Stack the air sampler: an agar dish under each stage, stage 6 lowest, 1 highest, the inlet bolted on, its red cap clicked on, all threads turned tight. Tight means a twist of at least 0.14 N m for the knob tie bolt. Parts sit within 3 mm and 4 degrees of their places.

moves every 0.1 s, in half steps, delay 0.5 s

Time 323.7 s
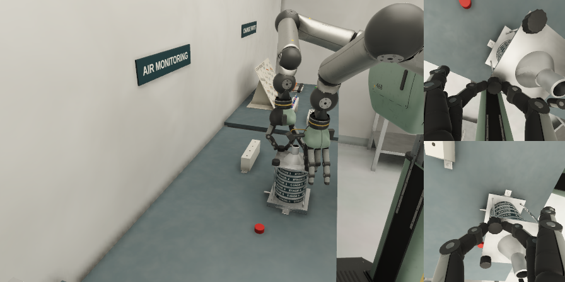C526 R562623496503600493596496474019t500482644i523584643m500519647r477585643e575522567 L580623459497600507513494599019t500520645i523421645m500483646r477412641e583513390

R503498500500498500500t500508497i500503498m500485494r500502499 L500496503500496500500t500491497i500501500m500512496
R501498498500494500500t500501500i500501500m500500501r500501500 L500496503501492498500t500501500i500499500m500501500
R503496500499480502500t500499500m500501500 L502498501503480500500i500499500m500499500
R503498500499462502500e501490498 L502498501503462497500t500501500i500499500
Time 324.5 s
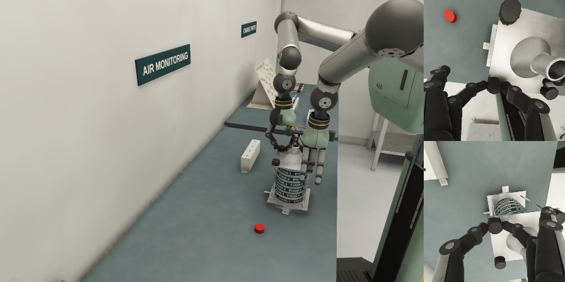C526 R562622495502600493594495465022t500481645i523583644m500521648r477585643e575522567 L579622459497600507523494597022t500521645i523420645m500480647r477413641e583512390

R504498501497390507500t500496500i500506496m500503499r500506496 L503498500502390491500t500502500m500498500
R503498500495390509500i500511493m500500499r500508494 L503498500502390491500e497514495
R500500500495388509500i500511492m500498500r500509493 L501500498502388491500i500490495r500494496
R500498500497390510500i500510492r500507495e504478485 L502500501502390491500i500484491r500492494e494514495
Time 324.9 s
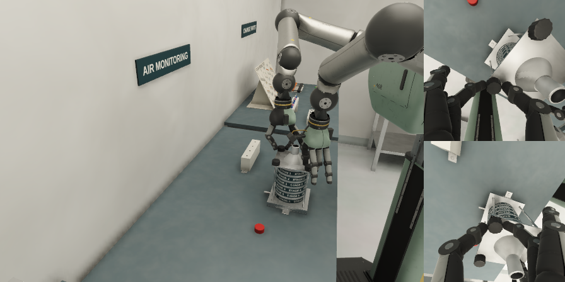C526 R562622495503600493597499525026t500479645i523584643m500522648r477586642e576519566 L579622459497600507462492592025t500523645i523421645m500479646r477413641e582514389

R503498500497390510500i500508493r500507495 L502500501503390490500i500484490
R503498500497388510500i500506495r500510491 L503498500503386490500i500487491r500496496e498512493
R503500500495388509500r500507494 L504498498502388491500i500490492
R503498500495388509500r500506494e507478482 L503498500502388491500r500488490
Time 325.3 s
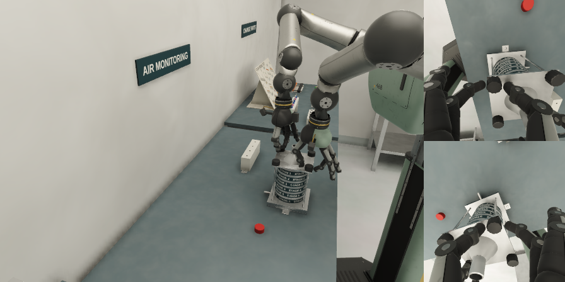C526 R562622495503600493546505589032t500475645i523594637m500525646r477590639e577515564 L579622459497600507406495533029t500525645i523420644m500477646r477412641e582518388

R503498503498394509500r500504496 L502500501502394491500i500496496
R503498500498402509500 L503500500501402493500e497508497
R503498500498428506500r500504496 L501498498501428496500r500496496
R502498501497464503500r500504496 L503498500501464498500i500499499r500497497
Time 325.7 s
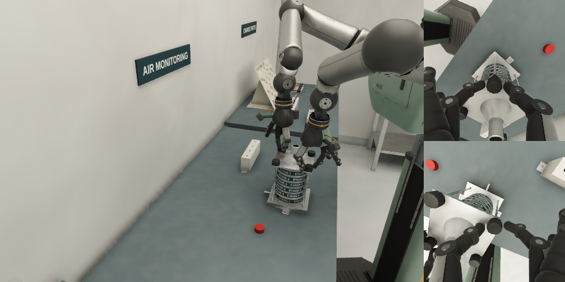C526 R562622495503600493465508593031t500475645i523602630m500524647r477598634e578510562 L579622459497600507412501453029t500525645i523402633m500477646r477408638e581520387

hold
hold
R503500500
Rr500504496 Lr500496496
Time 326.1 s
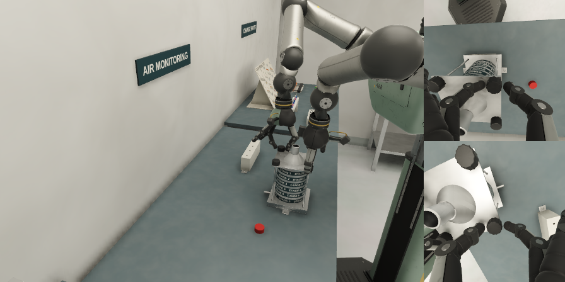C526 R562622495502600493416506553031t500475645i523602629m500524647r477598634e579506559 L579623459497600507458505409029t500525645i523398630m500477646r477399631e581522386

hold
hold
R503500500
Rr500504497
hold
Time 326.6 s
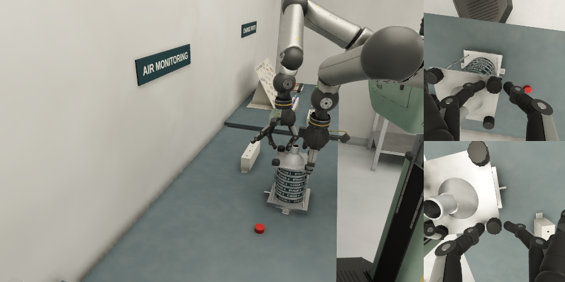C526 R562623495503600492411506546031t500475645i523602629m500524647r477597634e579506559 L579622459497600507466506406029t500525645i523398629m500477646r477400631e581523386

hold
R503498500500502500500t500503500m500496500r500504496 L502498501500502500500t500496500m500503501r500498498
R502496501500504500500t500504500m500494500 L502498501500504500500t500494500m500504501
R502496501501508498500t500504500r500503497 L502498501500508500500m500504500
R503498500501512498500t500504500m500494500 L502500501500512500500t500494500m500506500r500497497
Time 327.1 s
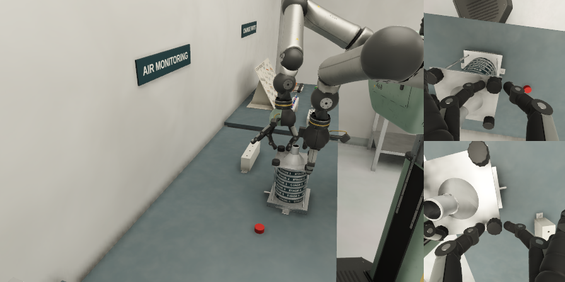C526 R562623495503600493411506546031t500475645i523602629m500524647r477598633e579506559 L579622459497600507466506406029t500525645i523398629m500477646r477400631e581523386

R503498500501524498500t500502499m500495498 L502500501500524503500t500496499m500506498
R503498500501542498500t500508497i500498502m500485494r500501499 L502498501499542504500t500490496i500502502m500515494r500499499
R502500501502572494500t500514495i500494505m500477490r500498502 L502498501498572506500t500484493i500504503m500524489r500502502e501490506
R502498501502598491500t500515494m500474488r500495504 L502498501498598509500i500506505m500522490r500505504
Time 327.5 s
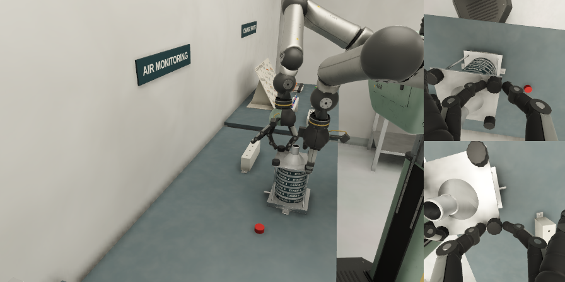C526 R562622495503600493413506549024t500477645i523602629m500520647r477599633e579506559 L579622459497600507463506407023t500521645i523398629m500480647r477401632e581523386

R503498500502610491500t500516494i500493505r500494504e494520511 L503498500497610510500t500487495i500506505m500519493r500506505
R503498500505610491500i500494505r500494504 L503498500497612510500t500486494i500506505m500521491r500506504
R503498500505612491500i500493505r500494504 L503496500497612510500t500484494i500507505m500524490r500505503e502484507
R503498500505612491500i500493504r500493504 L500496500497612510500t500483493i500507504m500525489r500503502
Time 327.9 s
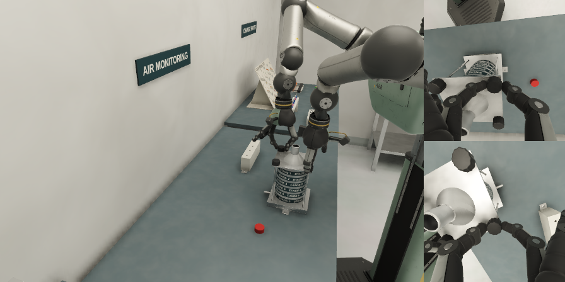C526 R562622495502600493427506568021t500479644i523602630m500518647r477598633e579507559 L579622459497600507442504419021t500520645i523399630m500481647r477402633e581522386

R503496500502612491500i500494504r500493504 L500496500497612510500i500507504
R501496498502612491500i500493504r500494503e495522509 L500496500497610510500i500507504r500498499e505484504
R501498498505612491500i500493504r500494503 L500496500498612512500
R501496498505612491500r500494503 L500496500500612510500i500505503m500524490
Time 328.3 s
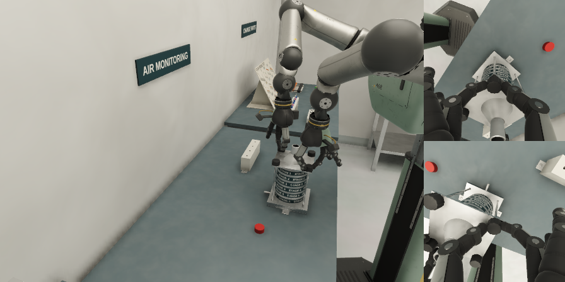C526 R562623496503600493499507600019t500480644i523594636m500517646r477591638e578511562 L579623460497600507401498486020t500520645i523405635m500482646r477409639e581520387

R501496498502612491500e495520506 L498496499500612510500i500505503e505486507
R501498498502608491500i500496502m500474488r500496502 L497496500498608512500
R501498498502604491500 L499496502498604512500i500505503
R501496498503592493500 L499496502500592510500
